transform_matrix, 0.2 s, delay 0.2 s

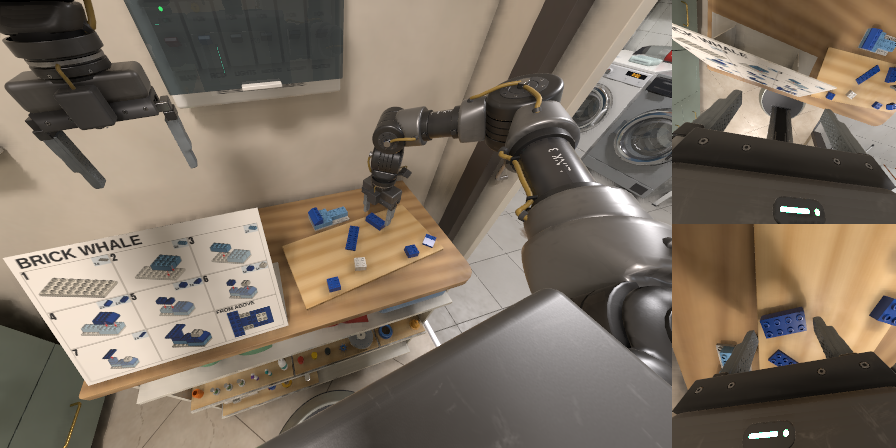R 557 -371 55, 0 0 -100, -94 -33 0, 77. L 497 101 402, 0 0 -100, 0 -100 0, 110. Head -24 48. Camera 122 -32 599, 61 -27 -74, -41 -91 0
right matrix: 0.334 -0.943 -0.002 0.557 -0.943 -0.334 0.001 -0.371 -0.002 0.002 -1.000 0.055; gripper: 0.077
left matrix: 1.000 0.001 0.000 0.497 0.001 -1.000 0.000 0.101 0.000 0.000 -1.000 0.402; gripper: 0.110
head: -0.419 0.833

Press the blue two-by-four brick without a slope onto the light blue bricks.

right matrix: 0.334 -0.943 -0.002 0.557 -0.943 -0.334 0.001 -0.372 -0.002 0.002 -1.000 0.041
left matrix: 1.000 0.001 -0.001 0.497 0.001 -1.000 0.000 0.101 -0.001 0.000 -1.000 0.402
